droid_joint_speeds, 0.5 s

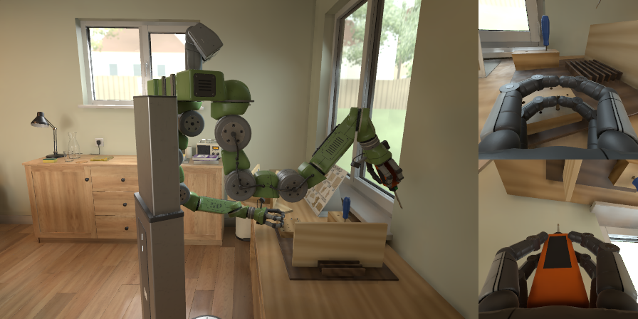R joints 25 9 65 68 56 -139 -40, 588 -420 1102, 53 -19 -83, 34 94 1, 29, tips 19 -22 145, 18 23 144, -18 26 146, -18 -25 146. L joints -6 -32 30 75 114 -46 -8, 480 -4 809, 71 -70 -10, -70 -71 0, 0, tips 18 7 130, 18 -6 130, -18 -8 131, -18 8 132. Torso joints 684. Base. Camera -334 -966 1362, 49 85 -20, 87 -50 1

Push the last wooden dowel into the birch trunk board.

[0.00, 0.00, 0.00, 0.00, 0.00, 0.00, 0.00, 0.89, 0.000, 0.000, 0.000, 0.000, 0.000, 0.000, 0.000, 0.000, 0.000, 0.000, 0.000, 0.000, 0.00, 0.03, -0.03, -0.02, 0.03, -0.01, -0.03, 1.00, 0.000, 0.000, 0.000, 0.000, 0.000, 0.000, 0.000, 0.000, 0.000, 0.000, 0.000, 0.000, 0.000, 0.000, 0.000, 0.000]
